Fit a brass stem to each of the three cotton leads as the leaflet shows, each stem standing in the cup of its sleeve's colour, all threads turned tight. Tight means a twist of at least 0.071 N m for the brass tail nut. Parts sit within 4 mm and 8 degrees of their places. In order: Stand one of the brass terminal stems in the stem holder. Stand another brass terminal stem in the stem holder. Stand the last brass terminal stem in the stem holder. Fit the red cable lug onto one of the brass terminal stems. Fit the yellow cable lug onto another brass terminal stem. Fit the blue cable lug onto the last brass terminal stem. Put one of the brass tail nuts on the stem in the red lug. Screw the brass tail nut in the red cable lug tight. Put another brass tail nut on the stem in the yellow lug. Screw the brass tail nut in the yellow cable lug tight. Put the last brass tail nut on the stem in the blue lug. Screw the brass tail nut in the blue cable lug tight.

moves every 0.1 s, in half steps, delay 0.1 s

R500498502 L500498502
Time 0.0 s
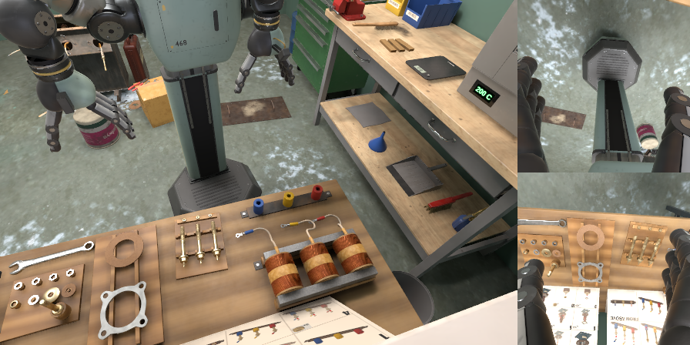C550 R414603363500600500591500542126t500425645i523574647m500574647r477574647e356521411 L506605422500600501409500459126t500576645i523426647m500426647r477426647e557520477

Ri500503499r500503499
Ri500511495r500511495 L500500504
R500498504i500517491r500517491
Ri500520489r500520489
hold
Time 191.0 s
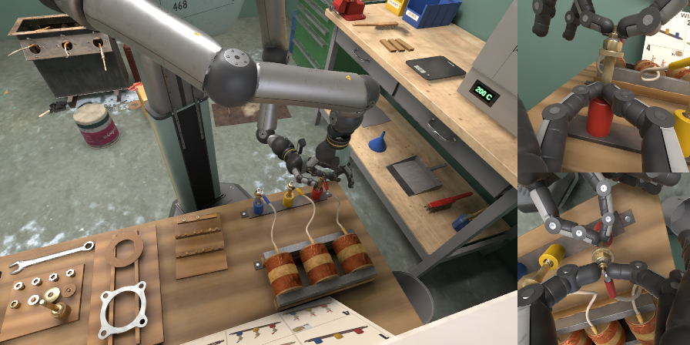C550 R553660385498600504599502490004t500488629i523579644m500510631r477580644e489566361 L551674389543481412410490458000t500507643i523403634m500494648r477404635e519622490

R498500498500502500500
hold
hold
Rt500512492m500481487r500499501 L500496494
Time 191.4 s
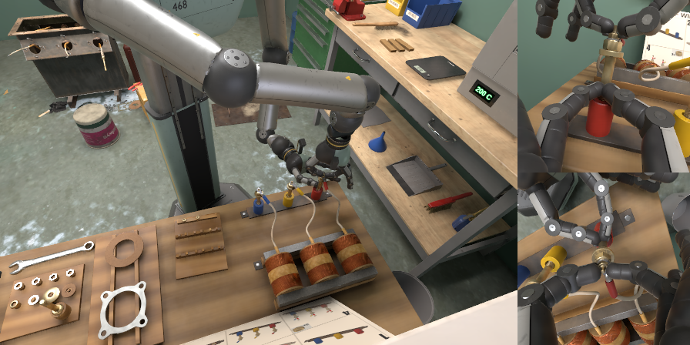C550 R553660385498600504599502488004t500488629i523578645m500510631r477579644e489566361 L551674389543481412410490459000t500507643i523403634m500494648r477404635e519622490

Rt500505497m500492496r500499500 L494496502
Rt500499500m500500501r500501500 L491498511
R498498498m500501500r500501500 L486498519
Rt500499500 L482498528
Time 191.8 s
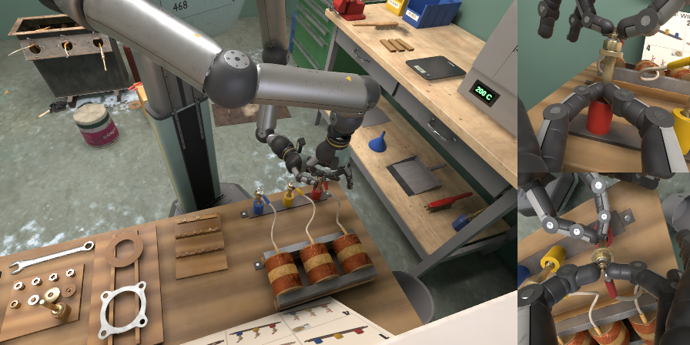C550 R554660385498600504599503488005t500487629i523578645m500510631r477579645e489566361 L550674390543481412410490458000t500507644i523403634m500495647r477404635e518621491

R496498500t500499500m500502500 L483498532t500495498m500510494
Rt500497500m500503500r500499500 L488498521t500494498m500512494
Rt500494500i500508496m500506500r500507496 Lt500493497i500499499m500513493r500501500
Rt500495500i500514492r500513493 Lt500493497m500515492r500501501
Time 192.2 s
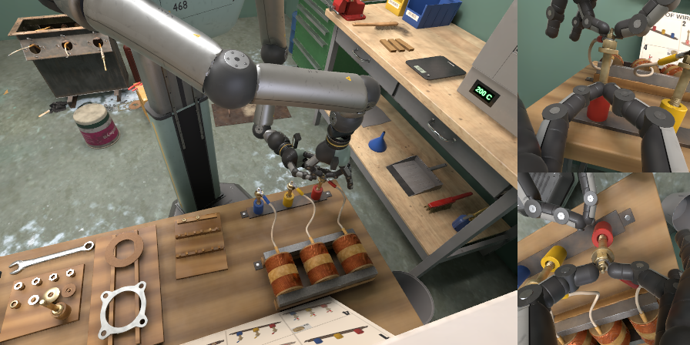C550 R553660385498600504599502488009t500486629i523578645m500512631r477579645e489566361 L548674395543481412410490458000t500507644i523403634m500495647r477404635e517621496

Rt500497500i500514492r500518488 Lt500492496i500500499m500516491r500502501
Ri500513491r500513491 Lt500498499i500504503m500508496r500507504
Ri500511492r500506495 Lt500499499i500501501m500505497r500504503
R496496502i500509493r500504496 Lt500500499i500499499r500504503
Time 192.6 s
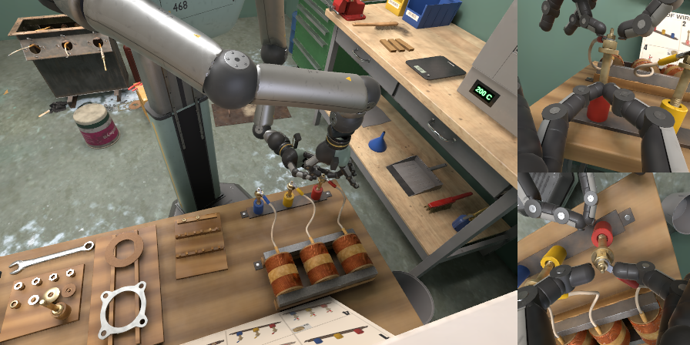C550 R554660385498600504599502488017t500482629i523593636m500516631r477594636e489566361 L548674395543481412410490458000t500507644i523408638m500494647r477409638e517621496

Rr500505496 L496498500i500496497r500501501
Ri500504497 Lr500501500
Ri500503498 L496498498t500499500r500499499
Lm500505498r500499499
